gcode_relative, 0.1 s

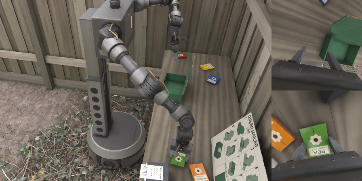R 546 -574 815, 0 0 -100, -99 13 0, 74. L 464 210 962, 26 -20 -94, 0 -98 21, 70. Base. Camera 454 -1369 1948, -15 75 -65, 98 20 1

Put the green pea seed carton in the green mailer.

T1 G91 G1 X-0.2 Y0.7 Z12.2 A0.0 B0.0 C0.0 S72.3
